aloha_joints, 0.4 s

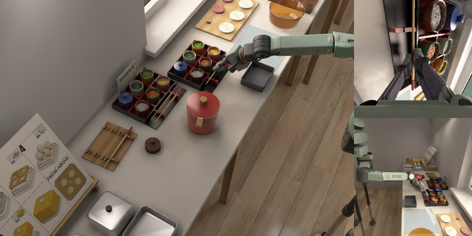R joints 79 97 -99 105 -107 44 -57, 822 -224 46, 64 2 -77, 77 3 64, 5. Torso joints 602. Base. Camera 335 884 1247, 32 -52 -79, -84 -54 1
[1.382, 1.687, -1.728, 1.828, -1.861, 0.765, -0.993, 0.04, 0.602, 0.000, 0.000, 0.000]

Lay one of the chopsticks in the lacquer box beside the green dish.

[1.376, 1.672, -1.743, 1.824, -1.885, 0.755, -0.982, 0.00, 0.602, 0.000, 0.000, 0.000]
